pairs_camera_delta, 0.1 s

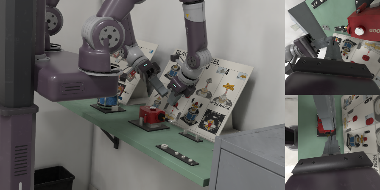R 107 20 1580, -33 62 71, 73 -31 61, 2. L 76 -10 1604, 58 73 -36, 7 39 92, 2. Base. Camera 511, 8 -97 -24

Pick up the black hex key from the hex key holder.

R: position x=+0 y=+0 z=+0 rotation rx=+0.0 ry=+0.0 rz=+0.0 grip=+14 | L: position x=+0 y=+0 z=+0 rotation rx=+0.1 ry=-0.1 rz=-0.1 grip=-2 | base forward=+0 left=+0 turn_left=+0.0
